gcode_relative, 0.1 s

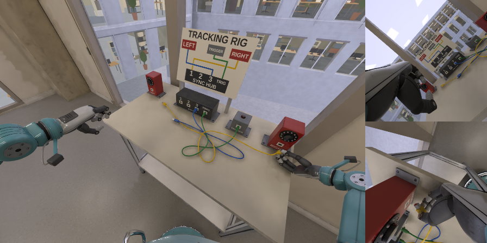R 429 -445 54, 84 54 0, 0 0 -100, 9, tips 15 34 124, 23 58 125, 6 58 125. L 467 291 218, 52 -24 -82, -66 50 -56, 16, tips 17 -25 107, 17 -68 108, 6 -43 74. Base. Head 0 46. Camera 130 0 570, 70 0 -72, 0 -100 0

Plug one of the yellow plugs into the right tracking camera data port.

T1 G91 G1 X0.0 Y0.0 Z0.0 A0.0 B0.0 C0.0 S0.0
T2 G91 G1 X0.0 Y0.0 Z0.0 A0.0 B0.0 C0.0 S16.2
